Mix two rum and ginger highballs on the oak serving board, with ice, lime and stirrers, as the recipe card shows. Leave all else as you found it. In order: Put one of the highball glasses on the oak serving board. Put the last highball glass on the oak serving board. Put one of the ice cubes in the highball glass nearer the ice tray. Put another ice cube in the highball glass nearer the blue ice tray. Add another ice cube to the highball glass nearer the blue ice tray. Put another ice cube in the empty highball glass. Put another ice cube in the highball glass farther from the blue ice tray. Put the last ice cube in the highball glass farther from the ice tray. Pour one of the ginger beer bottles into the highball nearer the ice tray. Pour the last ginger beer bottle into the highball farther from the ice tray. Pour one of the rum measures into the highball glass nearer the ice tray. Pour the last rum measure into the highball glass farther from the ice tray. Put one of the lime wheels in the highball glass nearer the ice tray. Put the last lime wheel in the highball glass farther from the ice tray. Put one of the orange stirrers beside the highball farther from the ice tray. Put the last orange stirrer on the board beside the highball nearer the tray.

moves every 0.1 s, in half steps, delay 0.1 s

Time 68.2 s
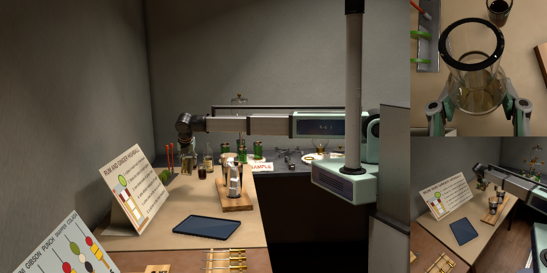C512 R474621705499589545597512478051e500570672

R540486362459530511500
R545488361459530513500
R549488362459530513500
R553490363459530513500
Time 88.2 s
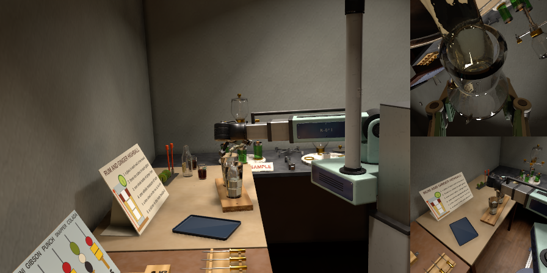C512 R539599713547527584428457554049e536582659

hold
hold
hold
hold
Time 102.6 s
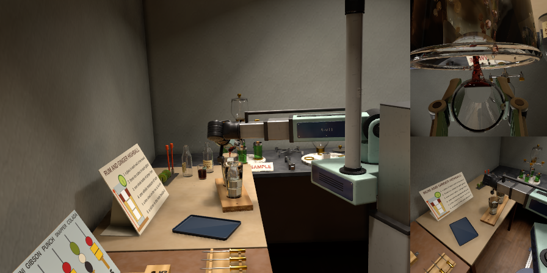C512 R525607710535545583408500539044e530581658

R498492493524500488500
R498492493526500489500
R498492493526500491500
R498494493521500492500
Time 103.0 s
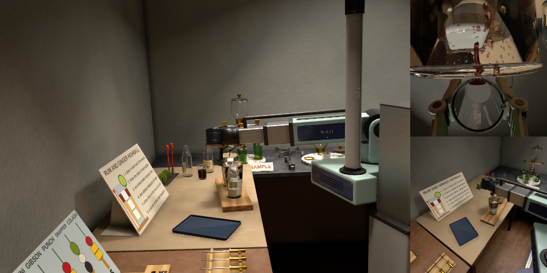C512 R525606709537531588408500539043e528586655

R498494493514500494500
hold
hold
R500500500
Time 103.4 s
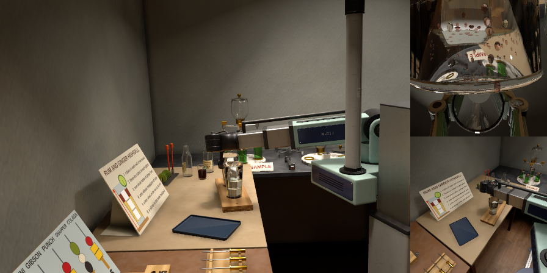C512 R525605709537524589408500539043e528589653

hold
hold
R501502502493500502500
R503506505486500506500
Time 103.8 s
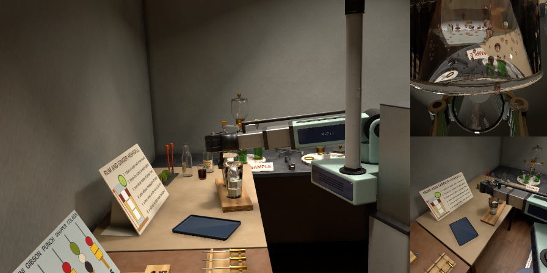C512 R525605709538524589408500539043e528589653

R504508509474500511500
R505512510464500515500
R504512509460500517500
R503512511459500519500
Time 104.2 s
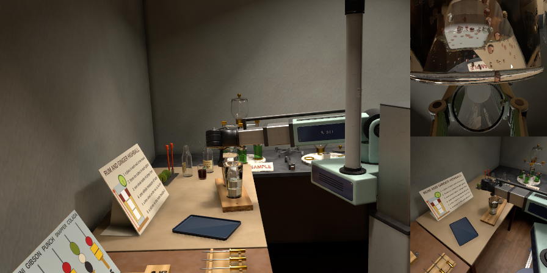C512 R525607710535542584408500539043e530582657

R500504521466502517500
R497498532473504515500
R484492547476508518500
R469488556474514524500
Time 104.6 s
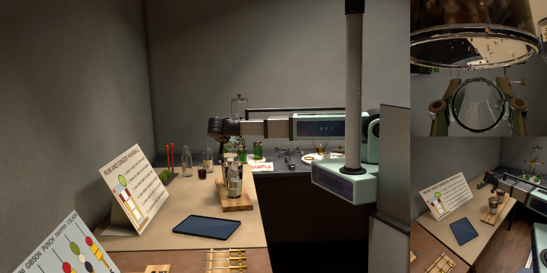C512 R525607714532557575408499540043e531574666

R457488560473518529500
R452488559471522533500
R448490556469522535500
R449492554469522535500
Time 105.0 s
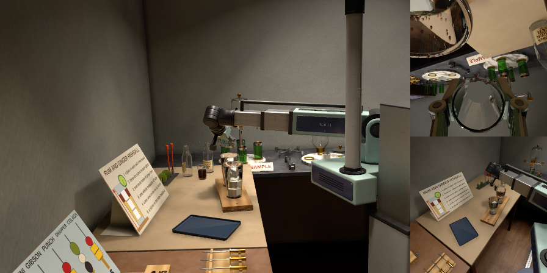C512 R518606724528575560415491552043e525565681

R448494556469522535500
R448496556470524533500
R446496555470524533500
R447496553469524535500
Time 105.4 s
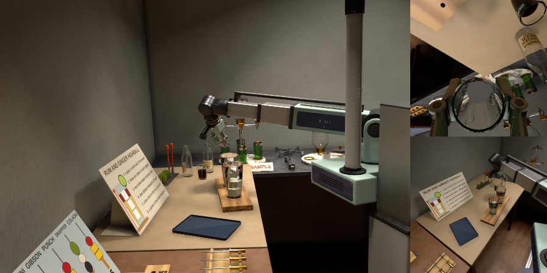C512 R510605732521587545423486562043e521558697

R449498554469522535500
R450498556469522535500
R450500556469522535500
R450500558469524535500
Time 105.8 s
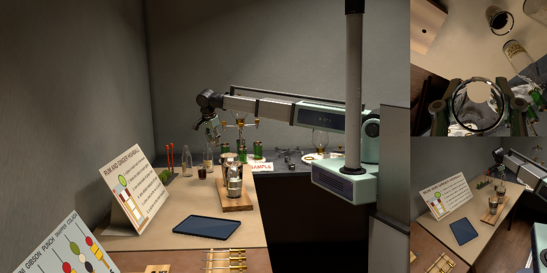C512 R502605741508596527435484574043e519553714

R452502559469524535500
R453504559471524535500
R455506560471524535500
R455508560469524535500
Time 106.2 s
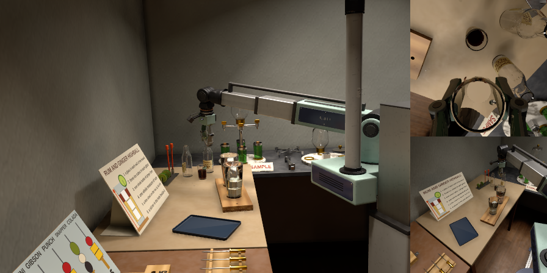C512 R494605750491599511448487585043e520553731

R455510562469522535500
R456512564469522535500
R456516573470522533500
R454522580472522531500
